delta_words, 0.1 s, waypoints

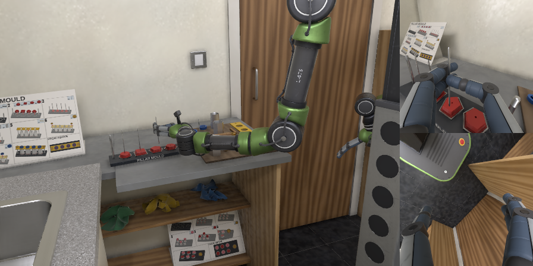R 597 560 1158, -26 95 17, -87 -30 38, 126, tips 0 -75 146, 12 74 147, -12 74 147. L -183 400 1256, -73 -1 68, 68 0 73, 0, tips 0 -22 124, 12 -24 149, -12 -23 148. Base. Camera 1384, -2 33 94, 100 6 0

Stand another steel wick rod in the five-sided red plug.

R away 1 tipaway 0t500500500i500500500m500500500 L right 0 tipright 1 open 1t500498499i500505499m500505499 B500501500
